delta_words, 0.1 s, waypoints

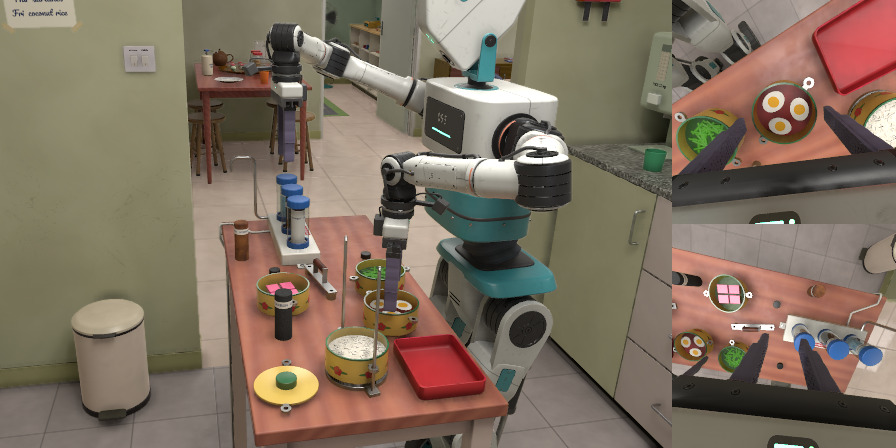R -105 386 1465, 0 100 0, -27 0 96, 50. L 134 599 1202, 0 100 1, -15 1 -99, 128. Base. Camera 682, 1 36 93, 100 -3 0

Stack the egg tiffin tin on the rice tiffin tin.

R near 1 tipaway 0 L down 33 cw 1 B500500500
